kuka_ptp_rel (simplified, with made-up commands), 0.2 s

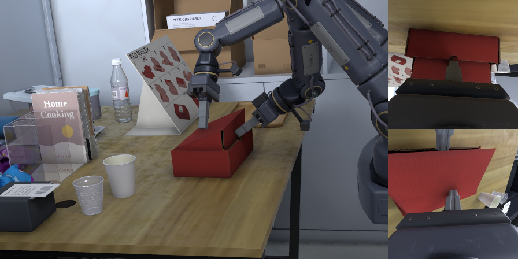R joints -15 49 -2 68 10 61 10, 577 3 857, 0 47 -88, 1 88 47, 0. L joints -26 41 16 124 63 -57 -46, 475 3 838, 82 -1 -57, 1 100 0, 0. Torso joints 387. Base. Camera 21 1565 1296, 34 -90 -26, -94 -32 -10

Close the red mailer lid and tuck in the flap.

R: PTP_REL {A1 0.10, A2 0.06, A3 0.04, A4 0.52, A5 0.02, A6 -0.57, A7 -0.18}
R: GRIP(0.1)
L: PTP_REL {A1 -1.01, A2 -4.05, A3 1.05, A4 3.27, A5 2.87, A6 -0.21, A7 -0.68}
L: GRIP(2.1)
